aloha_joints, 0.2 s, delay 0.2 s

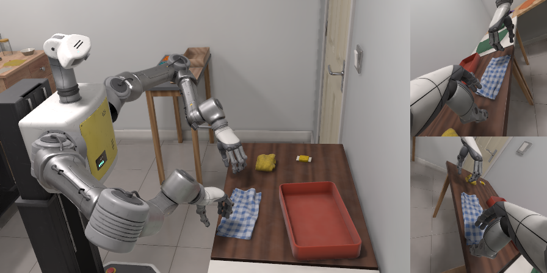R joints 82 64 -111 137 15 -40 80, 489 -84 851, 5 6 -100, 66 75 8, 47, tips 13 20 134, 25 83 136, 7 82 135, -11 83 132. L joints 51 79 -73 137 41 -33 39, 520 185 868, 11 -13 -99, -62 76 -17, 54, tips 13 -16 134, 25 -86 136, 7 -86 135, -11 -86 131. Torso joints 650. Base. Camera 670 -1062 1681, -17 86 -47, 99 15 -8
[0.887, 1.375, -1.272, 2.383, 0.722, -0.572, 0.678, 0.52, 0.013, -0.016, 0.134, 0.025, -0.086, 0.136, 0.007, -0.086, 0.135, -0.011, -0.086, 0.131, 1.428, 1.113, -1.929, 2.392, 0.269, -0.691, 1.399, 0.45, 0.013, 0.020, 0.134, 0.025, 0.083, 0.136, 0.007, 0.082, 0.135, -0.011, 0.083, 0.132, 0.650, 0.000, 0.000, 0.000]

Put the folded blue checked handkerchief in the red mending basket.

[1.082, 1.525, -1.362, 2.355, 1.127, -0.459, 0.371, 0.53, 0.013, -0.016, 0.134, 0.025, -0.085, 0.136, 0.007, -0.086, 0.135, -0.011, -0.087, 0.131, 1.683, 0.916, -2.084, 2.110, 0.522, -0.273, 1.148, 0.57, 0.012, 0.014, 0.134, 0.025, 0.088, 0.136, 0.007, 0.088, 0.135, -0.011, 0.089, 0.132, 0.648, 0.000, 0.000, 0.000]
